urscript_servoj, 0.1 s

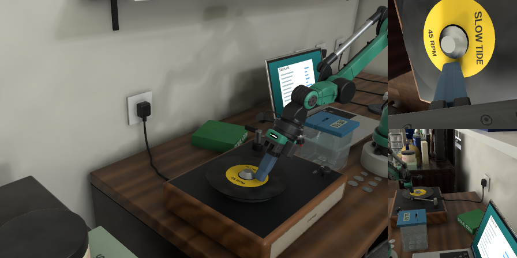R joints -31 32 122 -3 61 -105, 400 233 109, 43 22 -87, -58 -67 -46, 0. Camera 545 889 508, -1 -91 -41, -100 0 2
servoj([-0.5420, 0.5638, 2.1378, -0.0438, 1.0652, -1.8312])
rq_move(255)

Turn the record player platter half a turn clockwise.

servoj([-0.5529, 0.6272, 2.1035, -0.0493, 1.0674, -1.8188])
